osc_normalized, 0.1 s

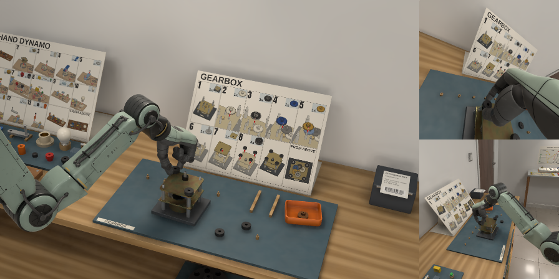R 565 -310 979, 1 0 -100, 83 -56 1, 8, tips 16 37 148, 21 76 150, 8 53 78, -13 50 69. Camera -777 -712 1944, 83 19 -53, 25 -97 4

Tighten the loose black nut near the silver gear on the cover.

[-0.001, 0.002, 0.000, 0.003, -0.001, -0.222, 1.00, 0.000, 0.000, 0.000, 0.000, 0.000, 0.000, 0.000, 0.000, 0.000, 0.000, 0.000, 0.000]
